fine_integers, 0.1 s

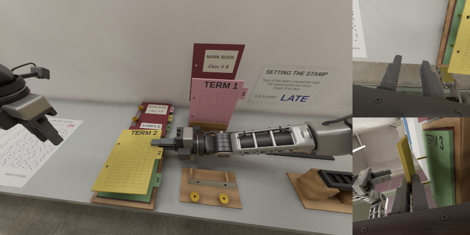R 381 91 76, 3 99 -10, 0 -10 -99, 5. L 315 337 166, 0 0 -100, -21 -98 0, 32. Base. Head 4 42. Camera 124 6 428, 74 5 -67, 7 -100 0
38076,9058,7590,-16754,234,-235,544,31541,33678,16625,31208,-3309,0,3167,0,0,0,697,7325

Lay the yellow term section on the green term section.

38176,9064,7080,-16667,239,-228,0,31525,33687,16621,31202,-3305,-1,3167,-2,4,1,692,7308
